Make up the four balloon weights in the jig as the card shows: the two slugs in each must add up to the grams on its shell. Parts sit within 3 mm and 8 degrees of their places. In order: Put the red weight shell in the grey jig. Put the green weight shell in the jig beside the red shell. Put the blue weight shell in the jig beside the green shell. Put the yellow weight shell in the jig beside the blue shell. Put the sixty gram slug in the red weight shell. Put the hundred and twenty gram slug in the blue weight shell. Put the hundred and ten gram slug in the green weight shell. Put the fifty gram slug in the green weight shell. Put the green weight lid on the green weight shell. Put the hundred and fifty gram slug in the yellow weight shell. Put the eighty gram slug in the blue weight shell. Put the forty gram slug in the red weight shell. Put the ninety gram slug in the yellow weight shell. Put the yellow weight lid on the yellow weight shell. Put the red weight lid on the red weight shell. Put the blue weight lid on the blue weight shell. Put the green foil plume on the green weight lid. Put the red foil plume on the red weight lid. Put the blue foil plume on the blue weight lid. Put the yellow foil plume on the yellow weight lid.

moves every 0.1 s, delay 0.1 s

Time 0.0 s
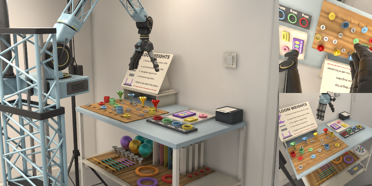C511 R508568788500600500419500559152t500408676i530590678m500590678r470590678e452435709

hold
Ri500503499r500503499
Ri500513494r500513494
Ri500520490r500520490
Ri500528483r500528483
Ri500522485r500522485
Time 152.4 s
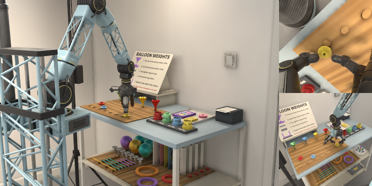C511 R479635765500600500505500600029t500472658i530625657m500524660r470625657e438474709

R500507499t500499499
R500503500t500501498i500497502m500495498r500497502
Rt500501500i500500501m500499500r500501500
R500500500t500501500m500498499r500500501
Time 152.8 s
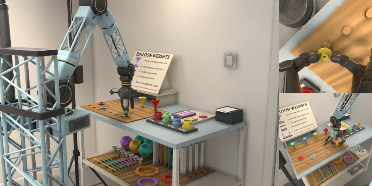C511 R479637765500600500505500600025t500473657i530623658m500521659r470623658e439475710

Rt500502501m500502501r500502499
Rm500499501
Rt500505500m500496501
Rt500505500
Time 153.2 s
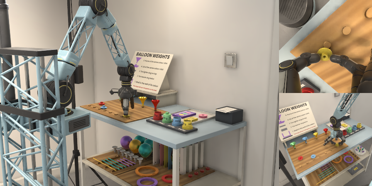C511 R479637765500600500505500600022t500475658i530624657m500521660r470625657e439475710

Rt500505500m500495500
Rt500504500m500495500
Rt500503500m500495500
Rt500504500m500495500
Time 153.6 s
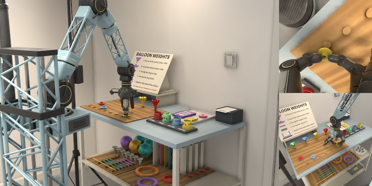C511 R479637765500600500505500600012t500480658i530624657m500515660r470625657e439475710

Rt500500499m500498499
Rt500502498i500497503m500495497r500498502
Ri500494505r500496504
Rt500504498i500493506m500494497r500495504
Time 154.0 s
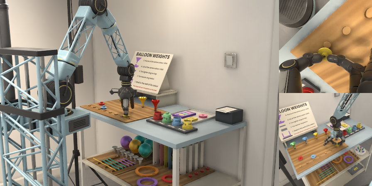C511 R479637765500600500505500600010t500480658i530622659m500513660r470623659e439475710

R500498500i500493505m500495498r500496504
R500495500i500493505r500496503
R501491499i500493505m500494497r500494505
R503487497t500505498i500494504m500493497r500493505
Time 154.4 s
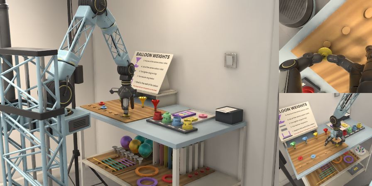C511 R479635765500600500505500600010t500481658i530613666m500513660r470617663e438474708

R510485492i500493504m500492496r500494504
R518485487t500506497i500494504m500491496
R528486479i500494504r500494503
R535486473t500507496i500494504m500490495r500492505
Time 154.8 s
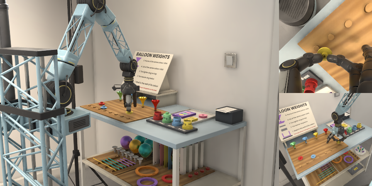C511 R487629759500600500505500600009t500481658i530606670m500513660r470610668e438471702

R540486470t500508496i500494503m500489494r500492505
R541487469i500494503m500488494r500492505
R542489468i500495502r500493503
R542489468i500495502r500495502
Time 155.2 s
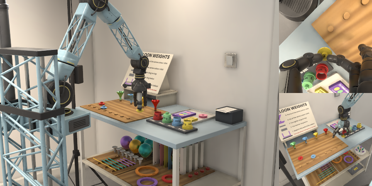C511 R504623745499600500505500600009t500481658i530599674m500513660r470600674e443470694

R542490469r500496502
R541491469
R541493468r500497501
R541494468
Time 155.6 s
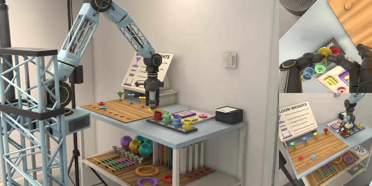C511 R524619730499600500505500600009t500481658i530596675m500513660r470595676e449472688

R541495469
R541496469e517507493
R542498468e519508494
R541499468500500499500
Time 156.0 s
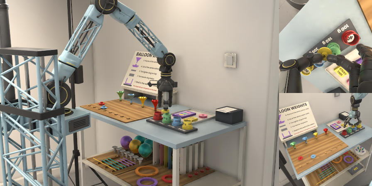C511 R540617718499600500505500600009t500481658i530596675m500513660r470594676e457475685

R541501468
R540502469
R537503473
R531503477
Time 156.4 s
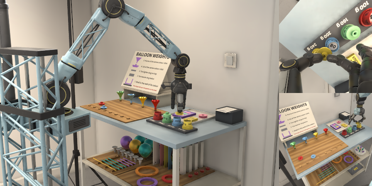C511 R558618704499600500505500600009t500481658i530596675m500513660r470594676e468480680

R521502484
R512501490
R506500496
hold
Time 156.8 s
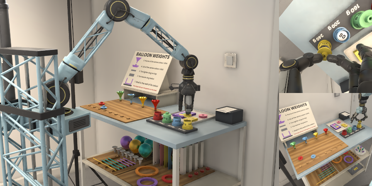C511 R564619699500600500505500600009t500481658i530596675m500513660r470594676e472483678

hold
R499500500
R499501500
R500507500
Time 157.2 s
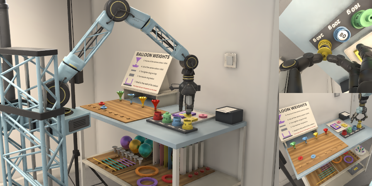C511 R564619699500600500505500600009t500481658i530596675m500513660r470594676e472483679

R500512500500501500500
R500513500
R500510501
R500508501
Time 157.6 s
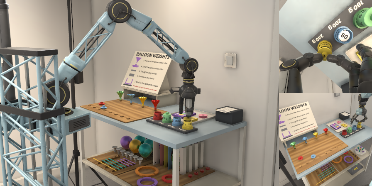C511 R564624699500600500506500600009t500481658i530596675m500513660r470594676e474485679

R500507500
hold
R500501500
hold
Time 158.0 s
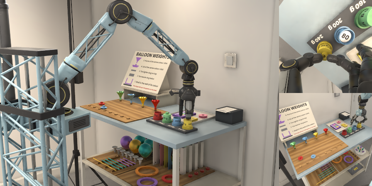C511 R564626699500600500506500600009t500481658i530596675m500513661r470594676e475486679

hold
R500503500t500510494m500486492
R500506500t500511493i500499501m500483490
R500508500t500512493
R500510500
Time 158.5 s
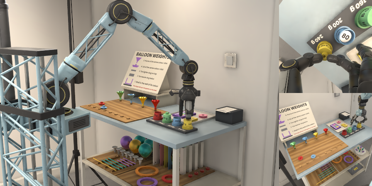C511 R564626699500600500506500600009t500481658i530595676m500513660r470594676e475486680

Rt500512494
hold
R500504500
R500500500
R500496500
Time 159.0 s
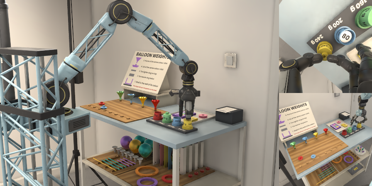C511 R564626699500600500506500600009t500481658i530595676m500513660r470594676e475486679

R500493500
R500493500m500482489
hold
hold
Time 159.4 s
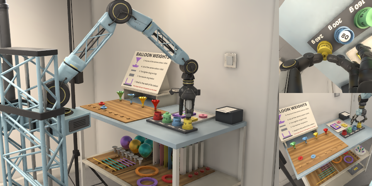C511 R564624699500600500506500600009t500481659i530595676m500513661r470594676e474485679

hold
R500503500500499500500
R500507501
R500506501
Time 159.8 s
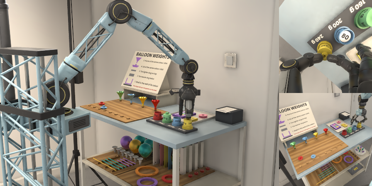C511 R564626699500600500505500600009t500481658i530595676m500513661r470594676e475486679

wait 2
Rt500506497m500490495
Rt500500501m500499500
Rt500499500m500501500
Rt500499500
R500502500t500498500m500502500
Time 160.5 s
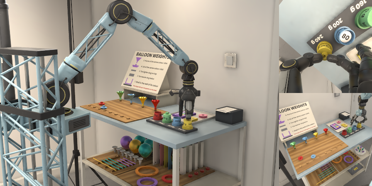C511 R564626699500600500505500600010t500480658i530595676m500513660r470594676e475486679

Rt500498500i500502499m500503500r500502499
Rt500494500i500504498m500506500r500504498
Rt500491501i500516491m500509500r500516491
Rt500493500i500520489m500507500r500520489
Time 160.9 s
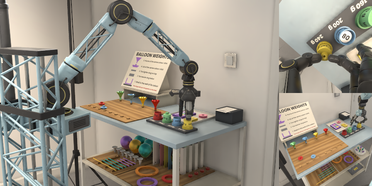C511 R564627699500600500505500600020t500476659i530600674m500519661r470600673e475486679

Rt500498499i500519488r500517490
Rt500501499i500514489r500512492
Rt500502500i500505495r500510492
R500497501i500509492
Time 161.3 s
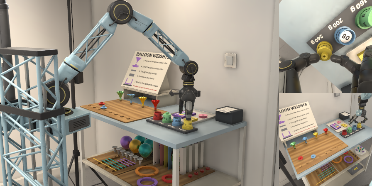C511 R564627699500600500505500600026t500474658i530616664m500523661r470621660e475486679

R499491501t500501500i500509492r500505496
R494488506i500509492r500503498
R488490513i500505496
R481492522i500505496
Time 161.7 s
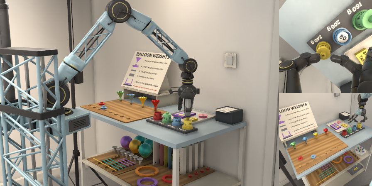C511 R562623702500600500505500600026t500474658i530623659m500523661r470625657e472484680

R474493529i500502498
R468494535r500501499
R466495538i500501499
R465496539500499500500
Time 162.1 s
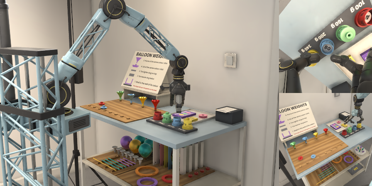C511 R547620719500600500505500600026t500474658i530623659m500523661r470623658e464479686

R465496539
R465497538
R465498538
R465499539500499501500
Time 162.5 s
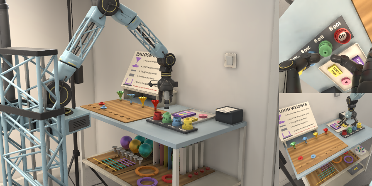C511 R534619734501600500504500600026t500474658i530623658m500523661r470623658e455475692

R465500539
R465500539
R465501539
R465501539
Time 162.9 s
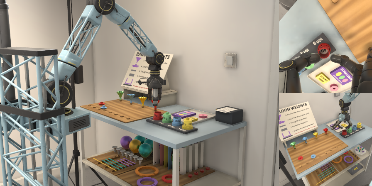C511 R519619751500600500503500600026t500474658i530623658m500523661r470623658e449474698

R466502539
R466502539
R465503539500499500500
R465503539
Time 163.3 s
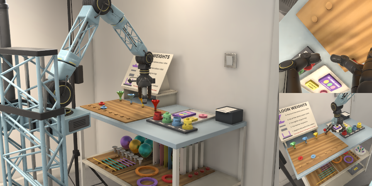C511 R504620768500600500503500600026t500474658i530624658m500523661r470623658e444474705

R465503539
R465503539
R465504538
R465504538
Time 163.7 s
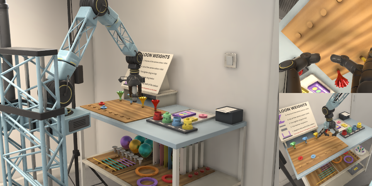C511 R488622785500600499503501600026t500474658i530624658m500523661r470623658e439476714

R465504539501499500500
R465504539
R466504539
R466504538
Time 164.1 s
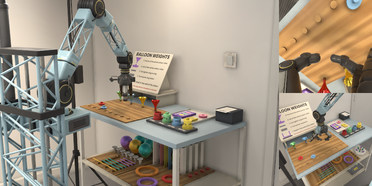C511 R473623803501600500502500600026t500474658i530624658m500523661r470623658e434479723

R465504539500499501500
R465504539
R465505539
R465504538
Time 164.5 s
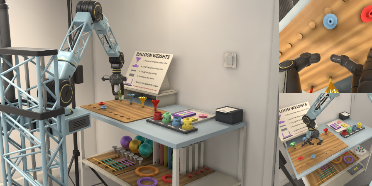C511 R458625820500600499501501600026t500474658i530624658m500523661r470623658e430485734

R465503538
R465503538501499500500
R465503539
R468503537
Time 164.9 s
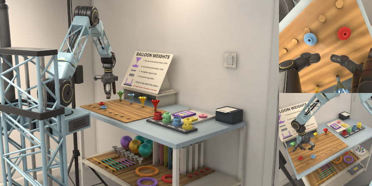C511 R443627837500600499500501600026t500474658i530624658m500523661r470623658e424491744

R472503532
R478502524
R486501515
R492501508
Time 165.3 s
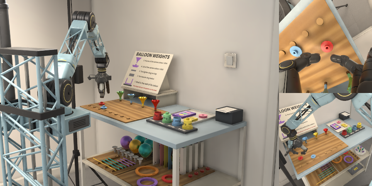C511 R433628848500600500500500600026t500474658i530624658m500523661r470623658e419497751

hold
hold
R501499500
hold
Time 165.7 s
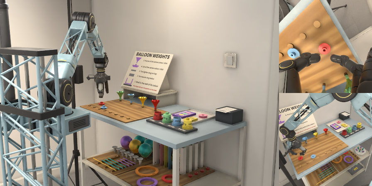C511 R433628849500600500500500600026t500474658i530624658m500523661r470623658e419497752

R500504500
R500511499
R500517499
R500518499
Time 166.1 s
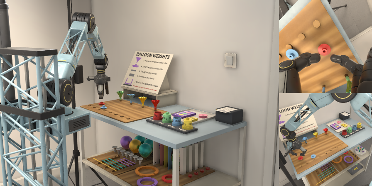C511 R433632849500600500500500600026t500474658i530624658m500523661r470623658e419499753

R500515499
R500511499
R500506499
R500502500
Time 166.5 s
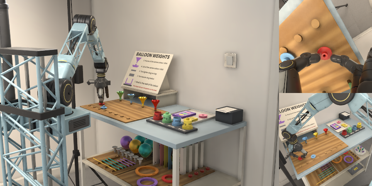C511 R433637848500600500500500600026t500474658i530624658m500523661r470623658e420501755

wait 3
Rt500503500i500501499m500496499
Rt500505500m500494499
hold
Rt500504500m500495500
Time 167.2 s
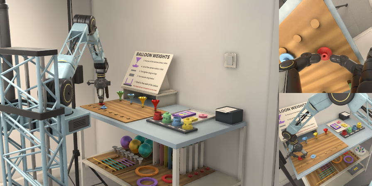C511 R433637848500600500500500600019t500477658i530623659m500519660r470623658e420501755

Rt500503500m500495500
Rt500503500m500495500
Rt500504500m500495500
Rt500500499m500498499r500501499
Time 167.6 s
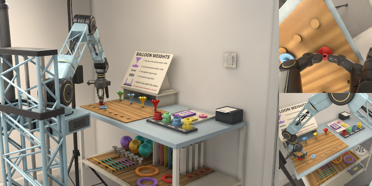C511 R433637848500600500500500600011t500480658i530623659m500515661r470623658e420501755

Rt500502498i500499500m500496497r500499501
Ri500498502r500497502
R500499500t500504498i500497502m500494497r500496503
R500497500i500499501r500496503
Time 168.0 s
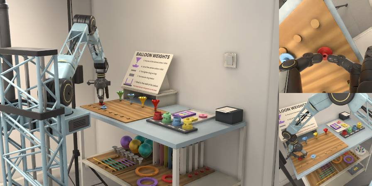C511 R433637848500600500500500600011t500480658i530617664m500514660r470619661e420501755

R501493499t500505498i500498501m500493497r500492506
R502488498i500499501m500492497r500492506
R506486494500499500500t500506497i500498502r500492506
R512486487i500495504m500490495r500493505
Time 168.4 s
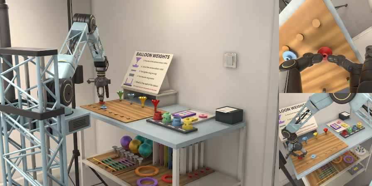C511 R434633847500600500499500600010t500480658i530616665m500514660r470612667e420499752

R520487479500499500500t500507497i500496503r500494504
R527488471500498500500t500507496i500497502m500489494r500495503
R532489466500497500500t500508496i500497502m500488494r500496502
R534490464500497500500i500498501m500487493r500495502
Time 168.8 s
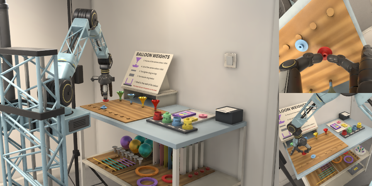C511 R445628836500600501496499600010t500481658i530609670m500514660r470605671e425491743

R534490463499497500500r500495503
R534491462499497500500i500501499r500494503
R535493462r500494503
R535493463500498500500
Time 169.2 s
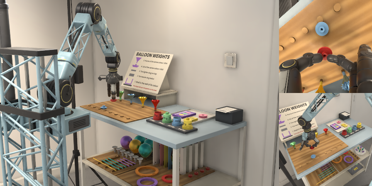C511 R459624819500600501493499600010t500481658i530603673m500514660r470598675e431484732

R535494463499497500500
R535494463499497500500r500498501
R535495463499497500500
R534496463500497500500
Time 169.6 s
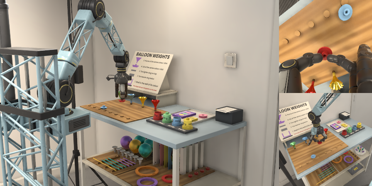C511 R475621803500600501488499599010t500481658i530603673m500514660r470596676e436479721

R535496463500498500500
R535496462499498500500
R535497463499497500500e507495483
R535498463500497500500e508496483
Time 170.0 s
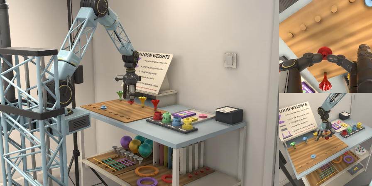C511 R490620786500600501484499599010t500481658i530603673m500514660r470595676e441476712

R534498463500498500500e510497482
R535498462499498499500e511497482
R535498463499497499500e512498483
R535499464499497500500e513499484
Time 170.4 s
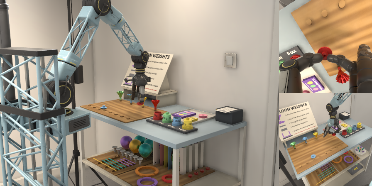C511 R505619770500600501480500598010t500481658i530603673m500514660r470595676e446475704

R535499463500498500500e513500484
R535500463500498500500e512500484
R532499465500497500500
R529500469
